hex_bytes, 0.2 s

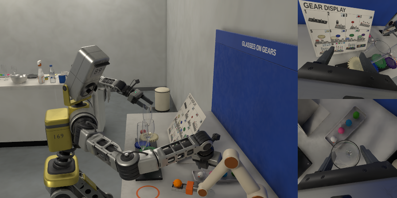R 249 647 997, 26 86 43, 85 0 -52, 77. L -12 528 1501, 81 50 -30, -34 0 -94, 79. Base. Camera 769, -1 31 95, 100 2 0

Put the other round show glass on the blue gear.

80080080080080080052B80080080080080080048A800800800
